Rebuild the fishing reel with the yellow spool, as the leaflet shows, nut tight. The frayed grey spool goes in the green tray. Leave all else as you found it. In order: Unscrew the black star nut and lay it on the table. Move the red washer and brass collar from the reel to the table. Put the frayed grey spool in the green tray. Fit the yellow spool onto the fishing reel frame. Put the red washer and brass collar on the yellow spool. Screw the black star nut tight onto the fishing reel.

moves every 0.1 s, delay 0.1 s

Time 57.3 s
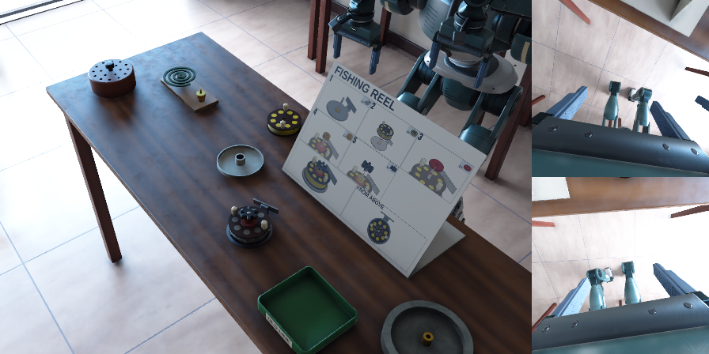C543 R563704580500600500427500568110e531659647 L614681533499600500427499569110e687639514

hold
R500497500
R500492500
R500489500
R500488500
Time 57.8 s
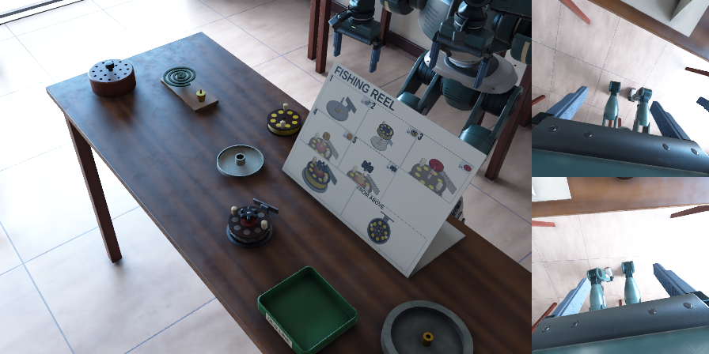C543 R563702580500600500427500568110e531659647 L614681533499600500427499569110e687639514

R500491500
hold
hold
hold
R500499500 L500498500
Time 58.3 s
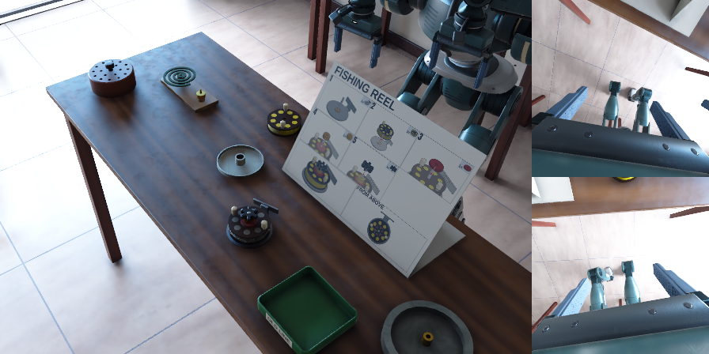C543 R563699580500600500427500568110e531657647 L614681533499600500427499569110e687639514

R500494500e500493500 L500494500e500494500
R500487500e500486500 L500488500e500487500
R500482500e500481500 L500482500e500481500
R500478500e500479500 L500477500e500479500
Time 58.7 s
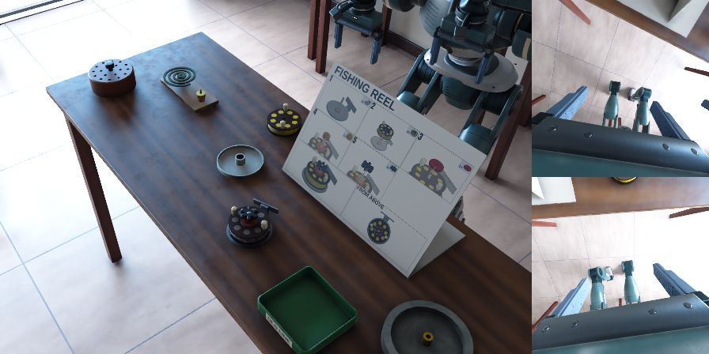C543 R563695580500600500427500568110e531654647 L614677533499600500427499569110e687636514

R500473500e501476500 L500473500e500477501
R500475500e501477500 L500476500e500478501
R500479500e500480500 L500479500e500480500
R500481500e500481500 L500480500e500480500
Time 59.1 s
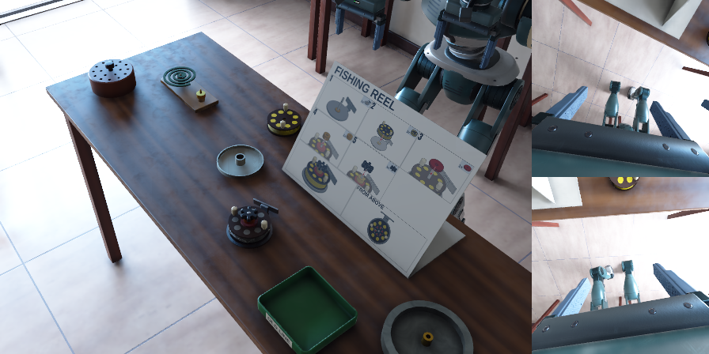C543 R563684580500600500427500568110e532644647 L614667532499600500427499569110e687626514

R500481500e500481500 L500481500e500480500
R500480500e500480500 L500480500e500480500
R500481500e500480500 L500481500e500480499
R500479500e500479500 L500479500e500479500
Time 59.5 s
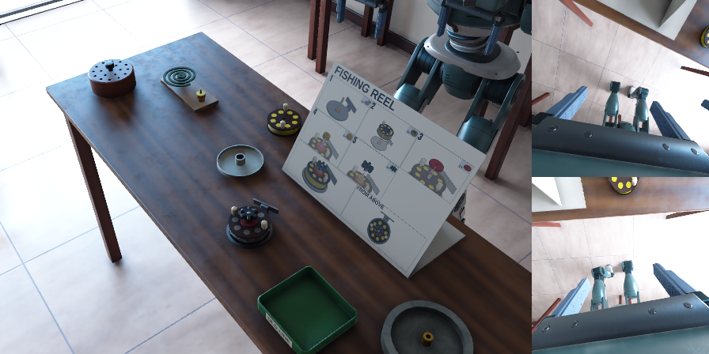C543 R563676580500600500427500568110e532636647 L614658532499600500427499569110e687618514

R500479500e500479500 L500479500e500479500
R500480500e500479500 L500480500e500480500
R500481500e500480500 L500481500e500480500
R500481500e500480500 L500481500e500480500
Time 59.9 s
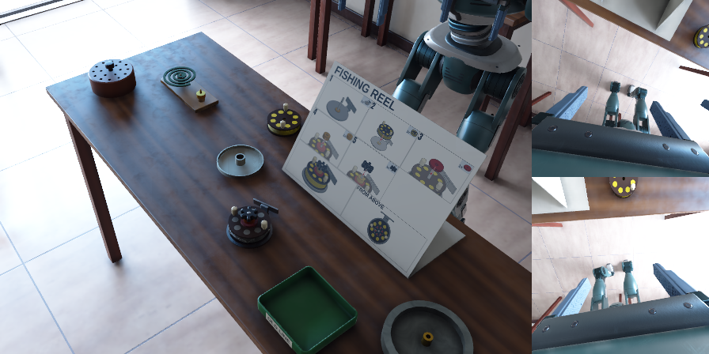C543 R563667580500600500427500568110e532627647 L614649532499600500427499569110e687609514

R500479500e500480500 L500480500e500480500
R500480500e500480500 L500480500e500480500
R500484500e499482500 L500484500e500481499
R500490500e499486500 L500489500e500485499
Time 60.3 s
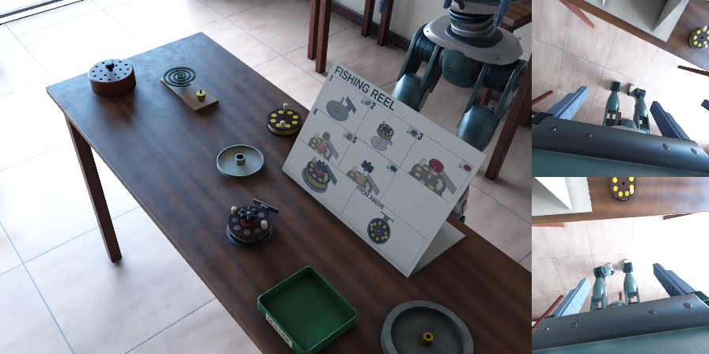C543 R563658580500600500427500568110e532618647 L614640532499600500427499569110e687600514

R500496500
hold
L500500500
hold
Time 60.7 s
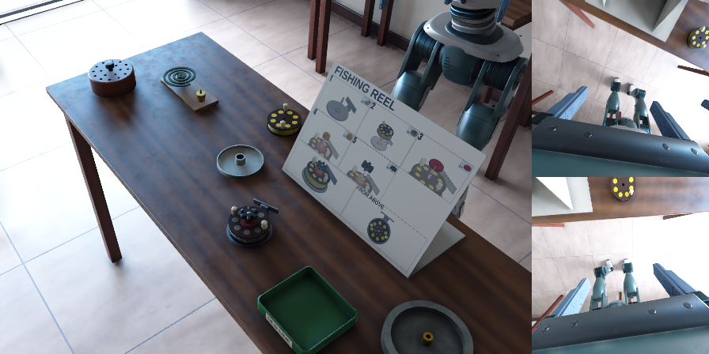C543 R563657580500600500427500568110e531615647 L614639532499600500427499569110e687596514

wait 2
B504502499
B510507497
B518512496
B525516494
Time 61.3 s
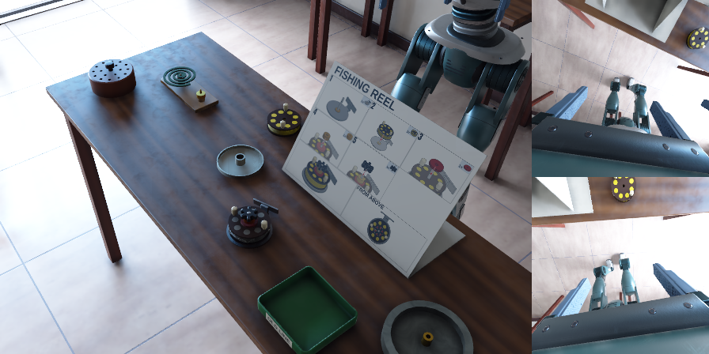C543 R563657579500600500427500569110e531615645 L614638531499600500427499569110e686596512

B532520492
B538524491
B543527490
B547530488
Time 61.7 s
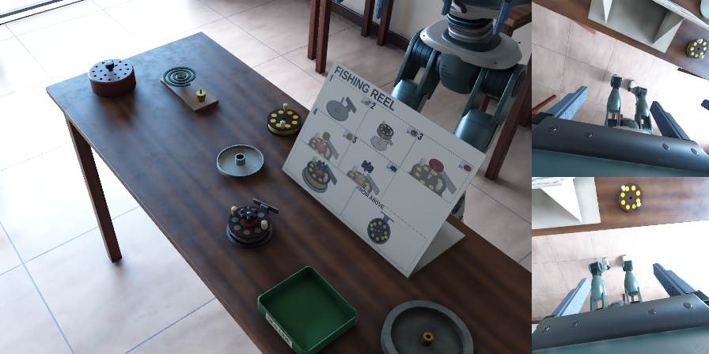C543 R558657565500600500429500570110e528615633 L609639517499600500429499570110e680596496

B552533487
B555535486
B557536486
B558536486
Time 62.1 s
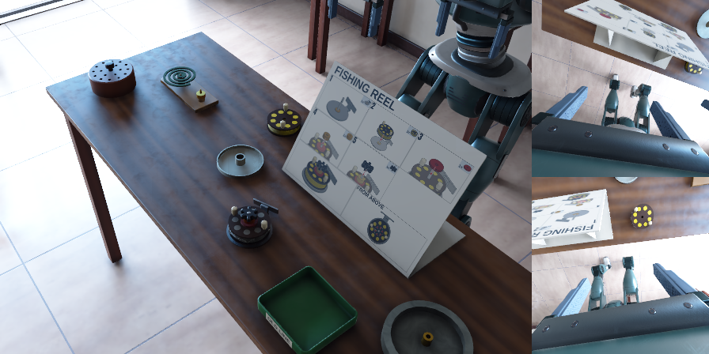C543 R551657543500600500432500573110e524615612 L599639493499600500432499573110e670596469

B559536485
B558536485
B556536486
B554534487
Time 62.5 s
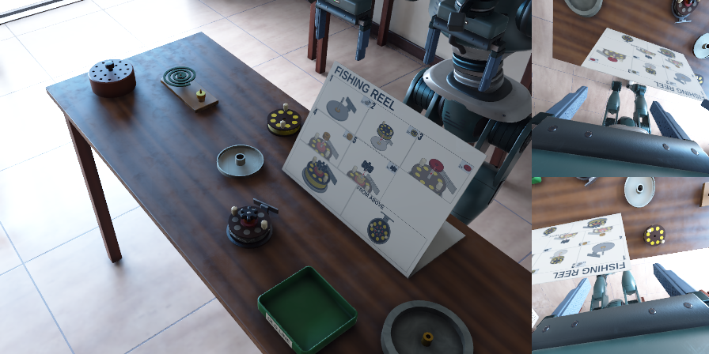C543 R541657519500600500435500576110e517615589 L587639466499600500435499576110e657596440

B551532488
B546529489
B541526490
B535522491
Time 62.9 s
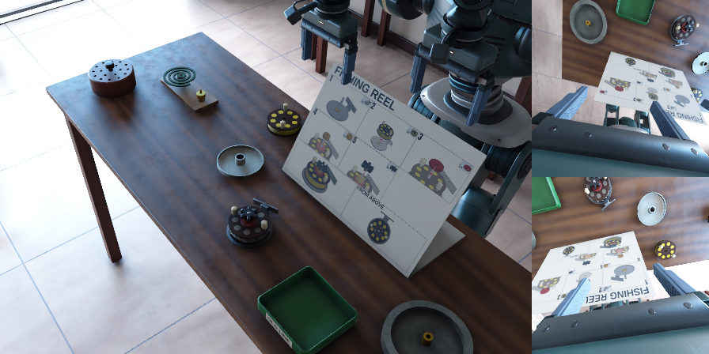C543 R532657497501600500438500578110e510615568 L576639443499600500438499578110e645596414

B529519492
B523515494
B516510496
B508505498
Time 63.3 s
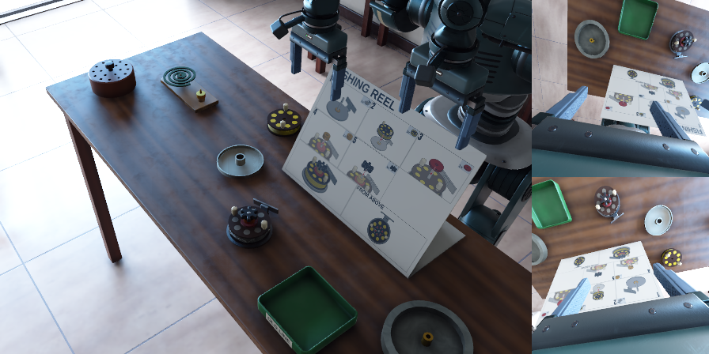C543 R526657485501600500440500580110e506615556 L568639429499600500440499580110e636596399

hold
hold
hold
hold
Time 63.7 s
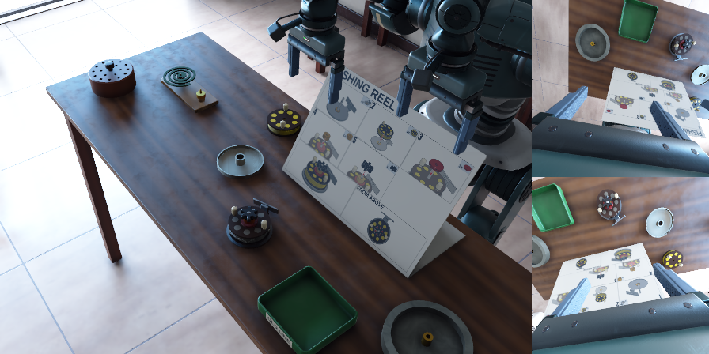C543 R525657483500600500440500580110e505615554 L567639428499600500440499580110e635596397

hold
hold
hold
R498503498500507500460 L497505502501502501460
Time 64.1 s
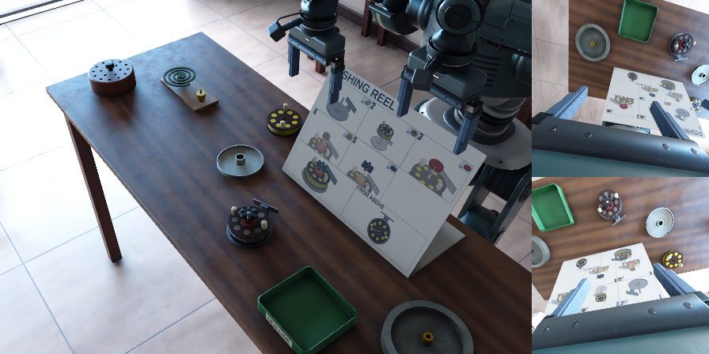C543 R525657483500600500440500580110e505615555 L567639427499600500440499580110e635596397

R496506496500517500460 L492512505501505503460
R492511493500530500460 L485523509502510505460
R489515491500541500460 L479533514504515507460
R488518490500547500465e500500495 L474540517504519510460
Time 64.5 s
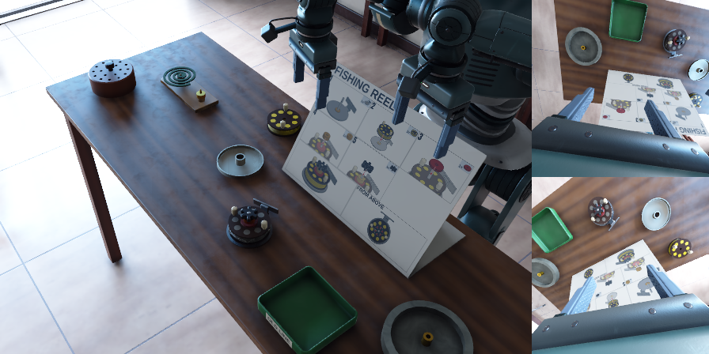C543 R522660481500600500469500595085e505615554 L563646430494600503449494586085e633599395

R487519489500549500500e500500494 L472543519504520512460
R487518489500549500500e500501493 L472545520503520512460
R487518489500549500500e500502493 L471545520502520513460e483523496
R487518489500550500500e500502493 L470545520502521514500e482524497
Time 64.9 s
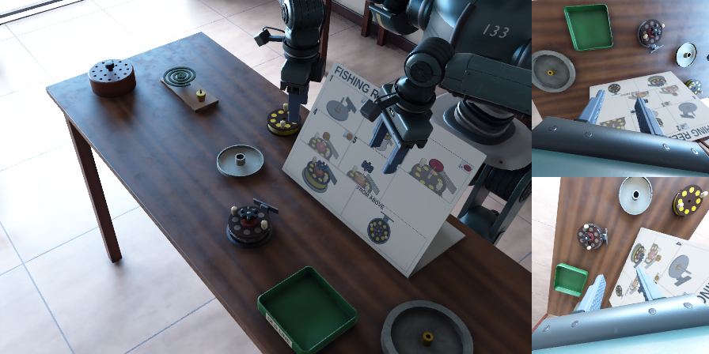C543 R517668476500600501540499592054e505616551 L551665439480597512478484596049e627609392

R488518490500550500500 L471545520501520514500
R488518489500549500500 L471545519500519514500
R487518489499549500500 L471545519500519515500
R487518489499550501500 L471544519499519516500
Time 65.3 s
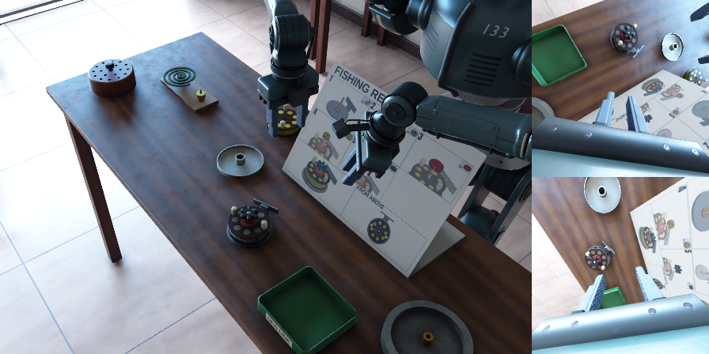C543 R511676472501600501591499541054e505617547 L538684447466592521511481598022e618620392

R488517489500550500500e501502489 L471544519498519516500
R488517489500549500500e501502489 L471544519497518516500
R487518489500549500500e501503489 L471544518497516516500
R487518490500549500500 L472543517497513513500
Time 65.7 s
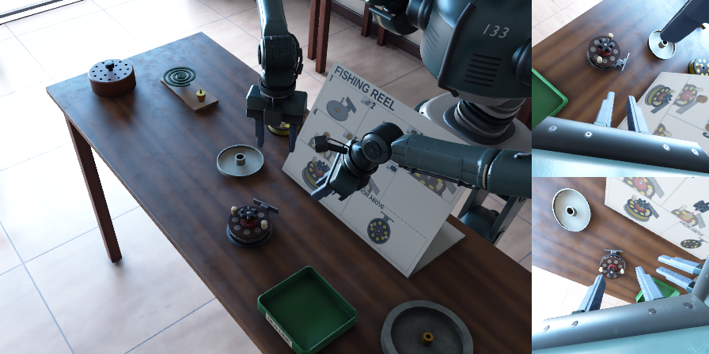C543 R506684467500600500595500469054e505619542 L526703456453583530540490591022e610634394

R487518489500550500500 L474541516497510510500
R487518489500550500500 L476538514498506507500
R488518489500549500500 L479534512499503504500e481521518
R488518490500549501500 L485526508499501502500
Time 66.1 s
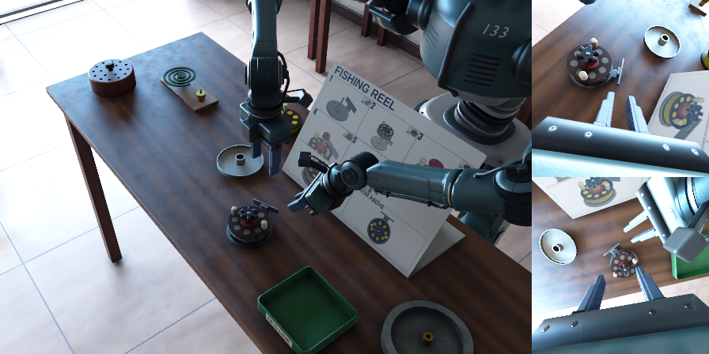C543 R500692463501600500549500413054e505621537 L515720463447577535553499585022e601648401

R488518490500549501500 L490516505
R488522489500550500500 L496508501
R488526489499548500500e503511485 L498502500
R490533492499538500500e503513485
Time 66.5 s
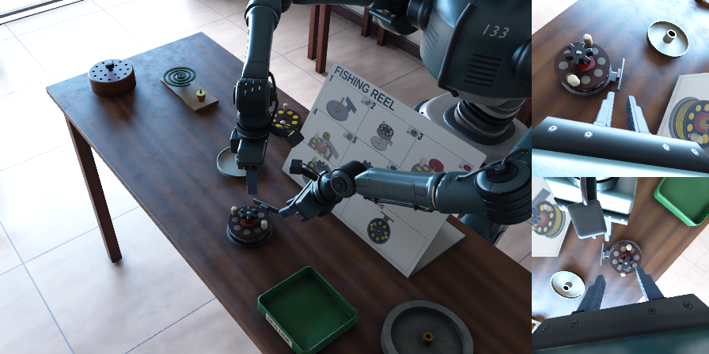C543 R495701458501600501478501403054e506625531 L512726465446577534553500585022e596652405

R493536495500526500500e503516487 L500500500
R497530498500513500500e501518491
R499519499500505501500e501510495
R499509500e500506498
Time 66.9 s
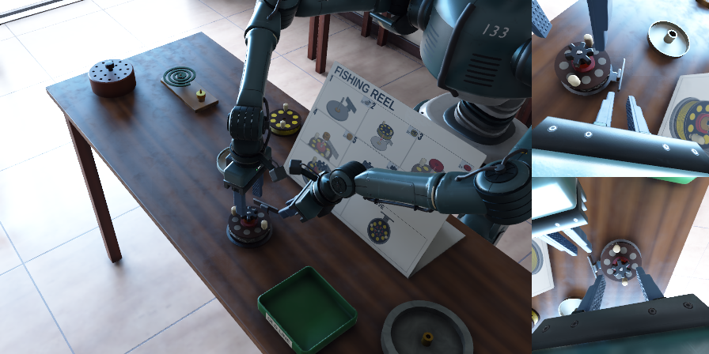C543 R493714456500600500447500415054e507632525 L512726465446577534553500585022e596653405

Re500501500
R500500500
hold
R500500500 L500501500
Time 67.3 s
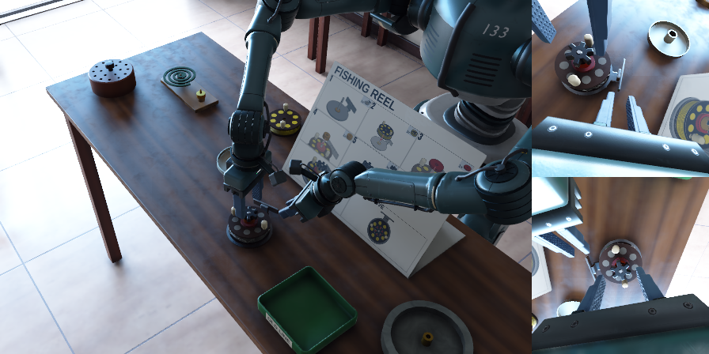C543 R492716456500600500447500415054e507633525 L512726465446577534553500585022e596653405

R500505499500499500500 L497505500
R500511499 L493511501
R501514499 L489517502
R500512500 L487519504
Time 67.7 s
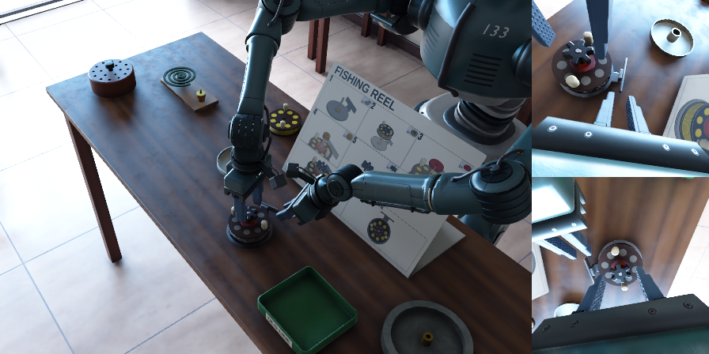C543 R492718456500600500447500415054e508635524 L510729465446577534553500585022e595654407

R500507500 L489517504500499500500
L492514505
L492515505
hold
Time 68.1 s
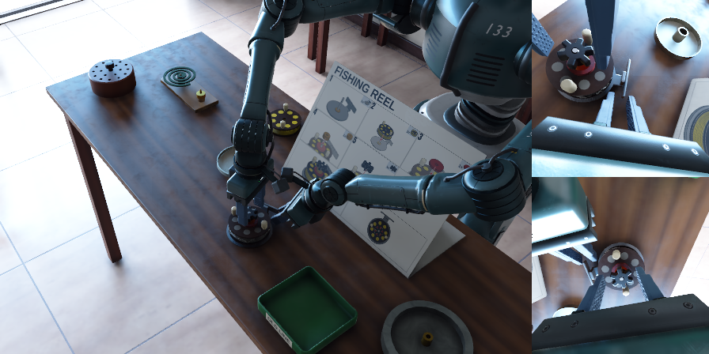C543 R494720455499600500447500415054e508636523 L507732465445577534552500585022e593657410

hold
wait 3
R496503500
R494503500
R494504500
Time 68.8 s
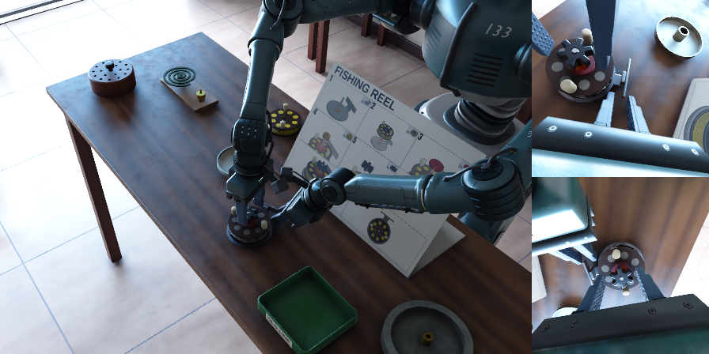C543 R493721456499600500447500415054e508637523 L507732465446577533552500585022e593656411

R496503500
hold
hold
L492509506
L492502507
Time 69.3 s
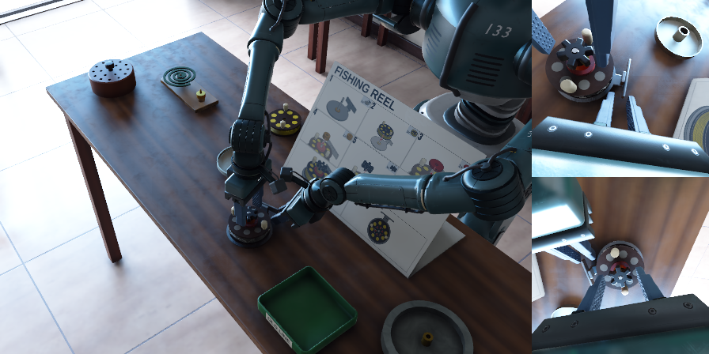C543 R492721456499600500447500415054e508637523 L507732465446577533552500585022e593656411

L492499507
L496496504
L499496501
hold
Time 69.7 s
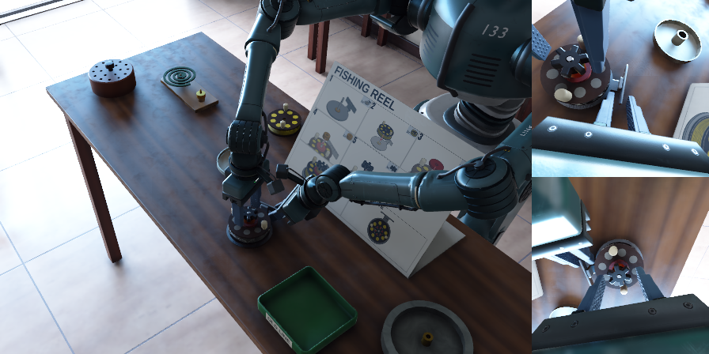C543 R491722456500600500447500415054e508637523 L505732468446577534553500585022e591656412

hold
hold
R501500500 L500500499500500500478
R502500500
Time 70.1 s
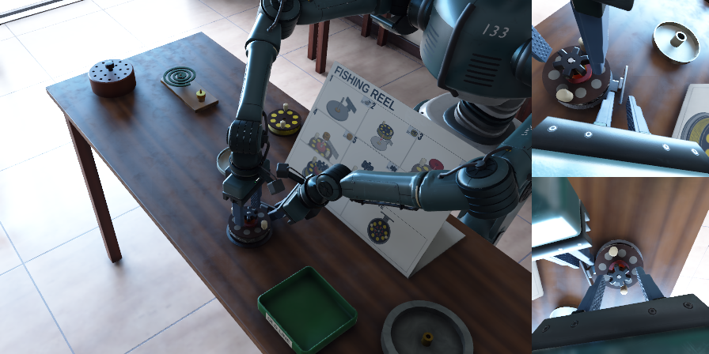C543 R492721456500600500447500415054e508637523 L505731467445577534553500585022e592656411

hold
L500500500
hold
hold
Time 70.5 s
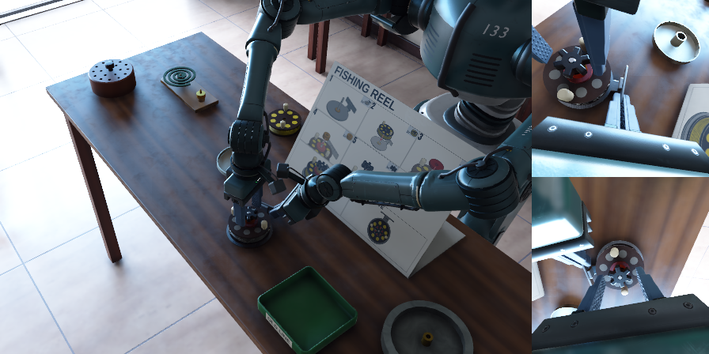C543 R492721456500600500447500415054e508637523 L505731467445577534552500585004e592656411

hold
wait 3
R502500500
R503499500
R502499499
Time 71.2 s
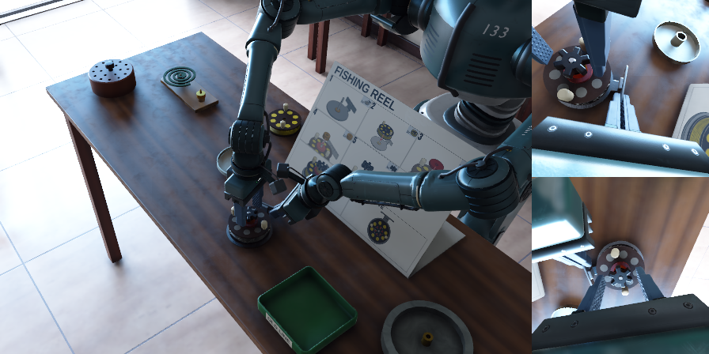C543 R493721456500600500447500415054e508637523 L505731467445577534552500585003e592656411

hold
hold
R500500500500500500460
R499501500500500500460
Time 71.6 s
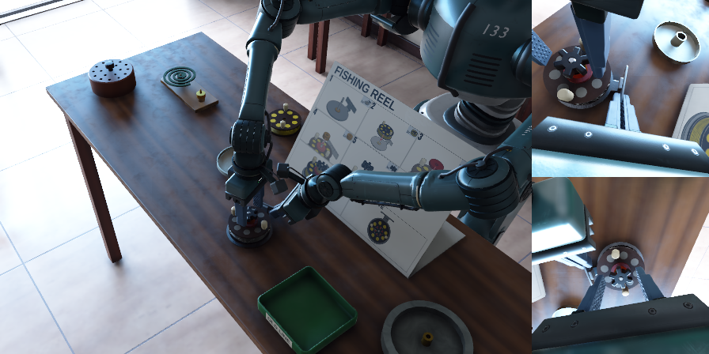C543 R493721456500600500447500415054e508636523 L505731467445577534552500585003e592656411

R498501500500500500460
R499501500500500500460
R499501500500497500500
R499501500500483500500
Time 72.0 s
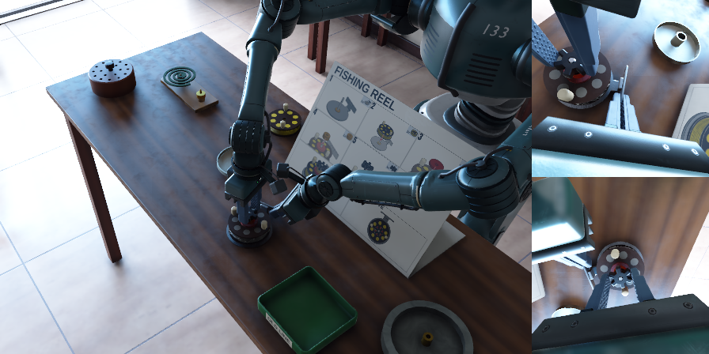C543 R493721455500600500448500415037e508637523 L505731467445577533552500585003e592656411

R500501500500466500500
R500501500500454500500
R499501500500447500500
R499501500500444500500
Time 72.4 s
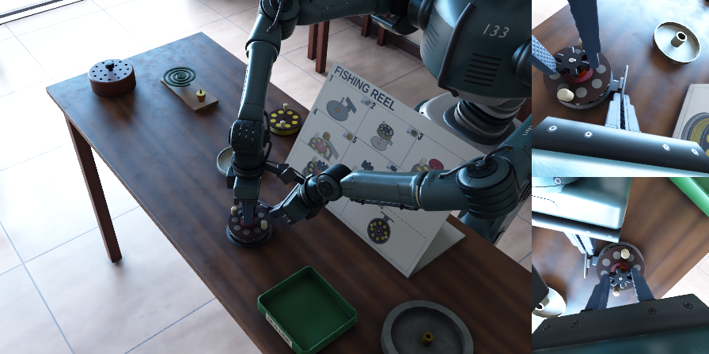C543 R493721456500600500498500400037e508638524 L505731467445577533552500585003e592656411

R499501500500444500500
R499501499500444500500
R500501499500444501500
R500501499500444501500
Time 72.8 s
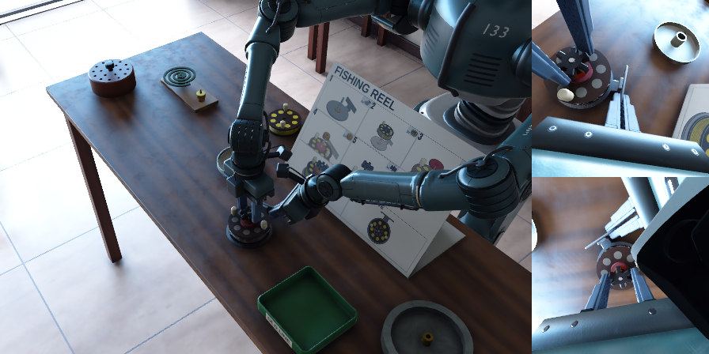C543 R493721456500600500572500431037e507639525 L505731467445577534552500585003e592656411

R500501499500444500500
R500501499500444500500e501499499
R500501499500444501500
R501501498500444501500
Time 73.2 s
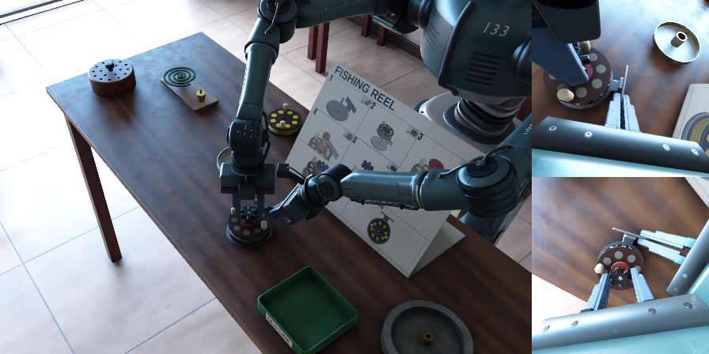C543 R492721456501600500600499507037e507640525 L505731467445577533552500585003e592656411

R501501499500444501500
R501501499500444500500
R501501499500444500500
R501501499499444500500
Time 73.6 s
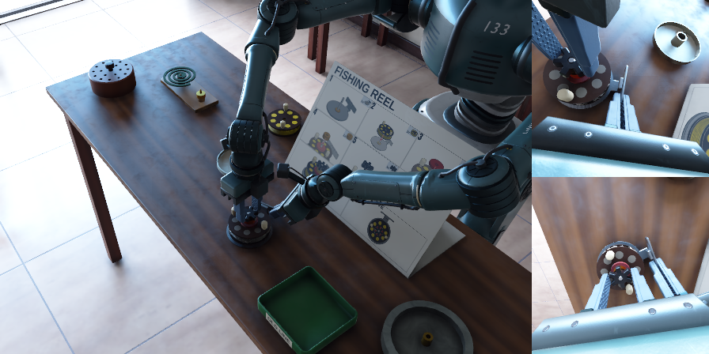C543 R492721456501600501562499578037e507641525 L505731467445577533552500585003e592655412

R502501499499444501500
R502501500499444501500
R502501500499444500500
R502501500500444500500
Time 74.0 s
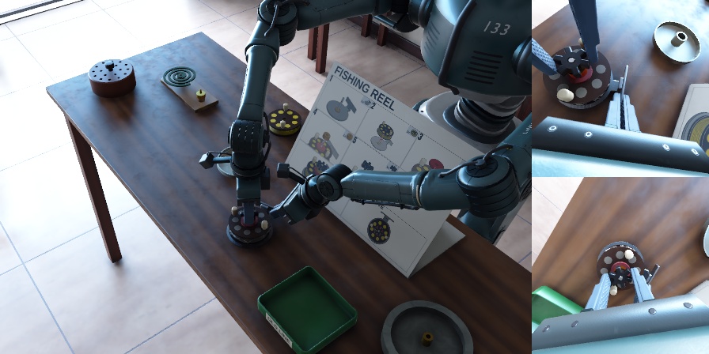C543 R492721456500600500485500599037e507642525 L505731467445577533552500585003e592655412

R501501500500445500500
R501501500500450500500
R501501501500458500500
R501501501500475500500
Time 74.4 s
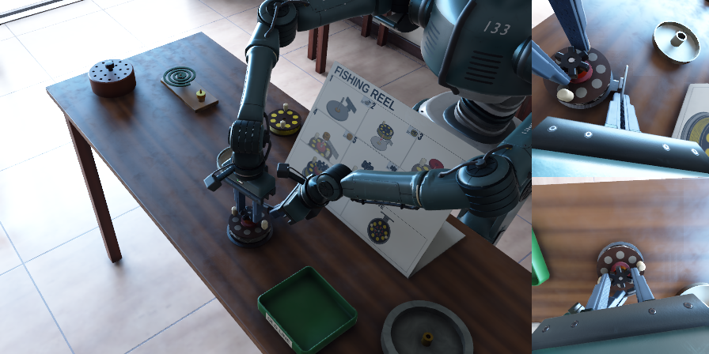C543 R492721455500600500420500561037e507643526 L505731467445577533552500585003e592655412

R501501501500491500500
hold
hold
R501501501500500500513
hold
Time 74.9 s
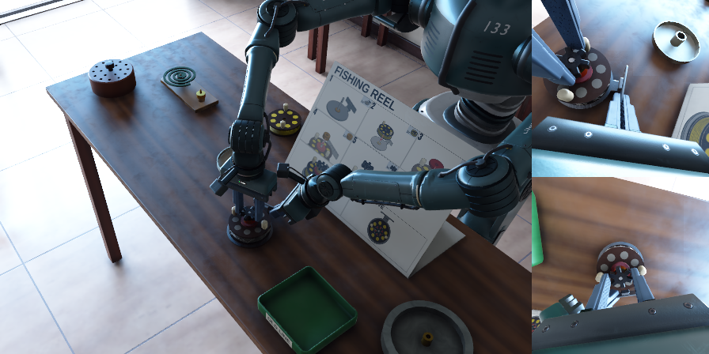C543 R492721455500600500412500548037e507643526 L505731467445577534552500585003e592655412

hold
hold
R500499499500510500500
R500499499500528500500
